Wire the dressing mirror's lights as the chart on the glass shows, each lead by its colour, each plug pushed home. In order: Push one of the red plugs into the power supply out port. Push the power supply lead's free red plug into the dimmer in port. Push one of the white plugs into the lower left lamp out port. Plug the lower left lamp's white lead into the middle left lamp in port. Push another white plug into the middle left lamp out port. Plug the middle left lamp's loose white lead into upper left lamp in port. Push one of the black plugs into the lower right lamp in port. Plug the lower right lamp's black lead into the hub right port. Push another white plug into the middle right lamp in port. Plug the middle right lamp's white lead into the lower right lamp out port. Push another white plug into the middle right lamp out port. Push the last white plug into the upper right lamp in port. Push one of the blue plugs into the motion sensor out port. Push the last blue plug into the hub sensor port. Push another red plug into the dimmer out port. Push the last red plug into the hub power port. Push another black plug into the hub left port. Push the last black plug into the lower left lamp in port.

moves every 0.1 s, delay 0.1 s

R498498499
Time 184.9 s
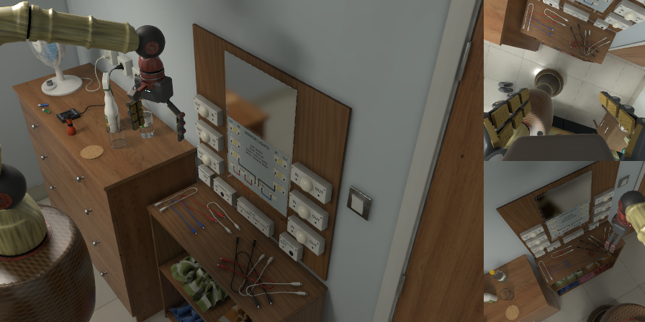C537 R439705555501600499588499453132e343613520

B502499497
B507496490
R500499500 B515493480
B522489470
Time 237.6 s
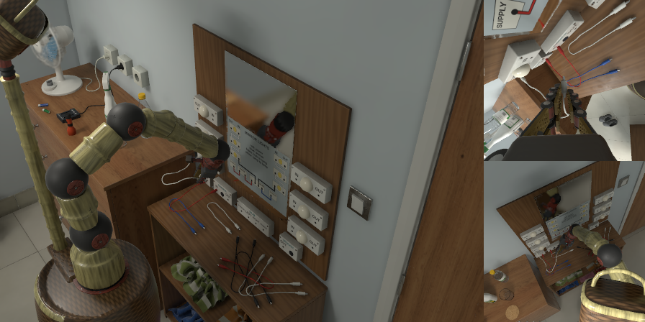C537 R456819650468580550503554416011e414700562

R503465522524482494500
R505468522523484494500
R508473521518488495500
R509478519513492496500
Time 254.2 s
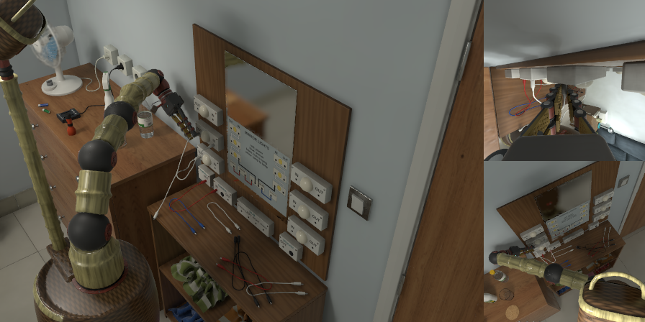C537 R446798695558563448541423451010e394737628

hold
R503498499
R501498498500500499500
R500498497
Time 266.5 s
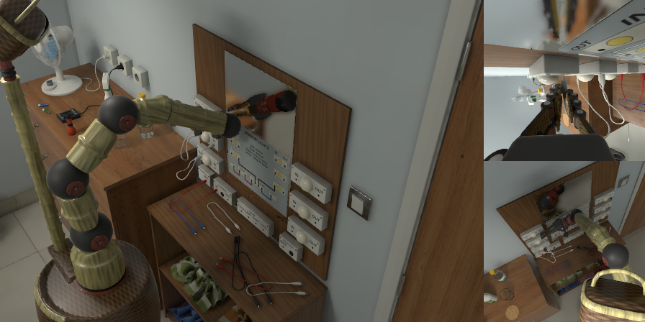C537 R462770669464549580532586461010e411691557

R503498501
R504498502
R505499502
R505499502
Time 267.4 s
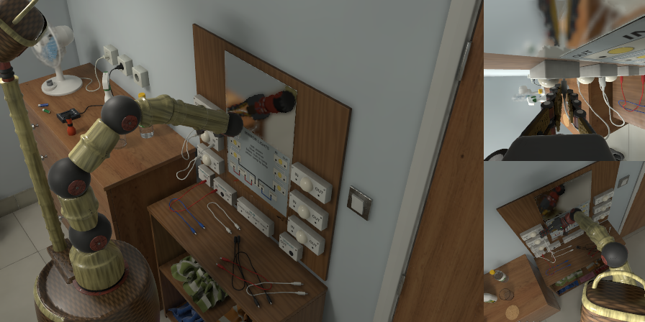C537 R463770670464549579532586462010e413692559

R505499502
R507499503
R507499504
hold
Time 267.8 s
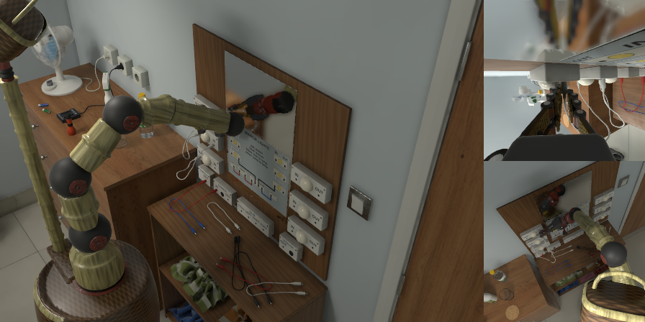C537 R464770671463549579532587462010e414692560

hold
R503499500500501500500
R501499499500500500500
R500499499
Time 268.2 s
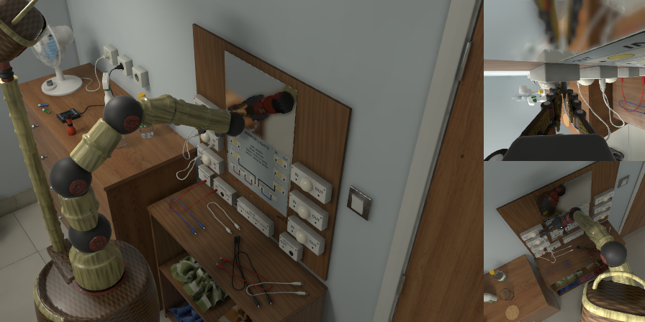C537 R464770671463549579532587462010e415692560

R500499498500500500514
hold
hold
hold
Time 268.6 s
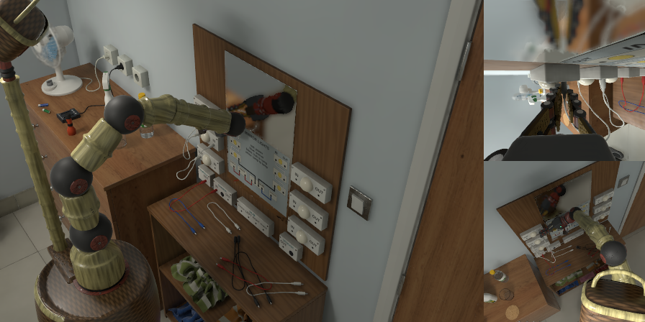C537 R464770671462548579532587462010e414692560

hold
R499499498
hold
hold
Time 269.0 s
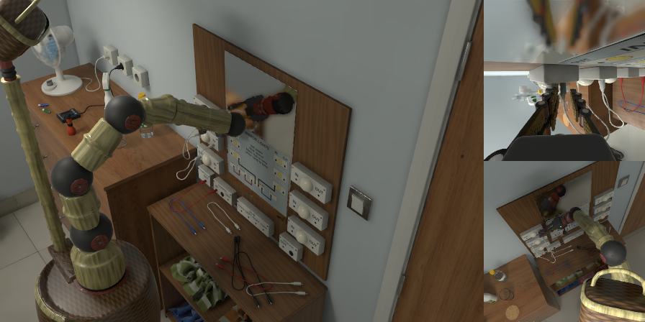C537 R464770671463549579532587462024e414692559

R500497496
R503493486
R507489473500500500506
R512490458498501501500
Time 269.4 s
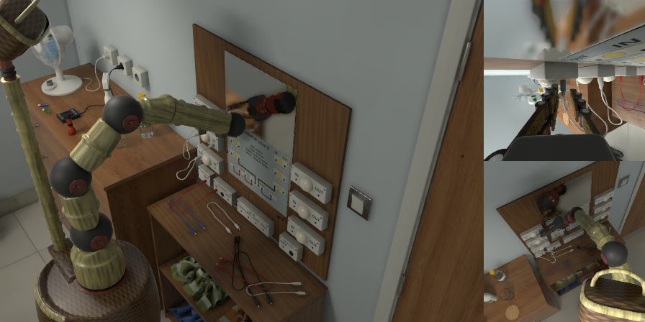C537 R465769667463549579532587462024e413692558

R517496448496502502500
R520508446493503504500
R521519449490505506500
R522528454487507507500
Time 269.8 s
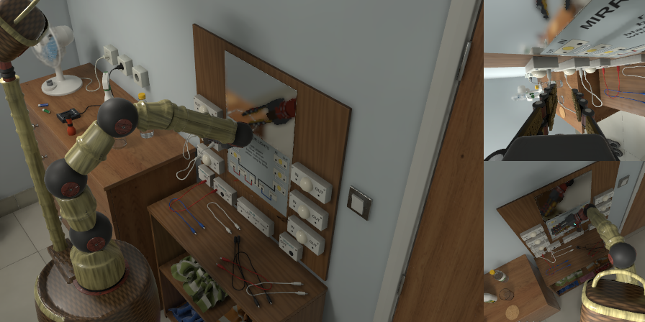C537 R472770646464553577527585454030e412689551

R520532457484509507500
R519535460483511508500
R518535462482512508500
R518536463481513508500
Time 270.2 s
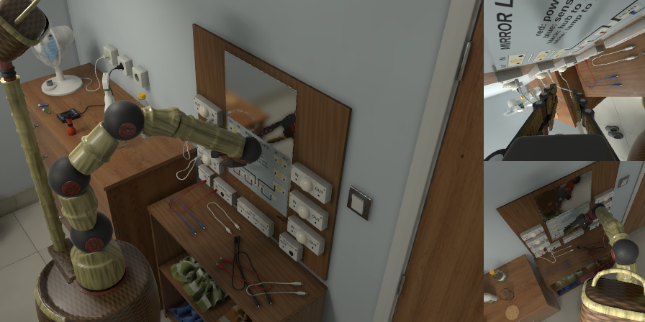C537 R481784628468565569509575434030e416690548

R518535464481514507500
R518536464481515507500
R517535464481516506500
R517534463481517505500
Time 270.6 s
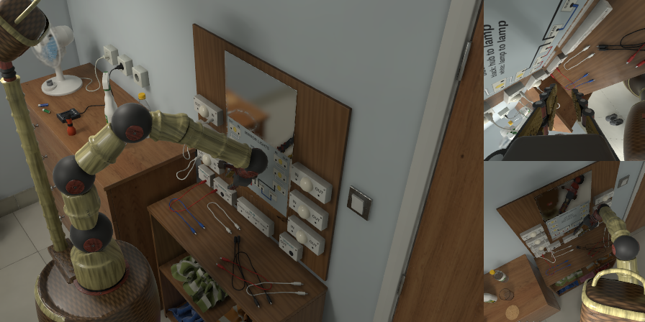C537 R489799613473578556485554417030e422691548

R517532463482518504500
R517532463482519503500
R518532462482519503500
R518532462482519502500
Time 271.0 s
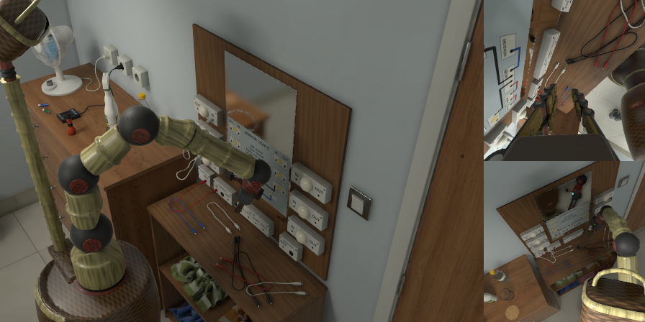C537 R497814597480589541459531414030e426693547

R518532463483520501500
R517532463484521499500
R517533462484520499500
R517533462485520498500
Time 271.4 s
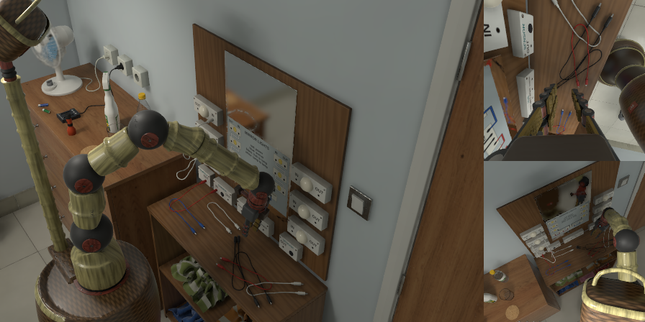C537 R505828581488596524435511425030e432696546

R517533463485520497500
R517534463486520496500
R517535463487519495500
R517536465489517495500
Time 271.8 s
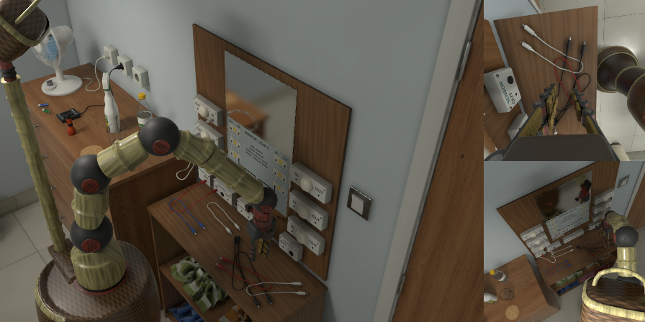C537 R512843565495600507416500446030e440701546

R515536467491514495500
R512534472493510496500
R510529479495506497500
R506523487497503498500
